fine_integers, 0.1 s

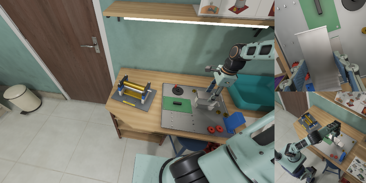R 474 -221 199, 0 -1 -100, 100 -8 0, 59. Base. Camera -4 146 737, 63 9 -77, 14 -99 0
47391,-22055,19929,23024,21241,-71,5883,0,0,0

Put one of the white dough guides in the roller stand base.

50235,-17205,21029,23301,20939,-73,4911,-14,5,-1
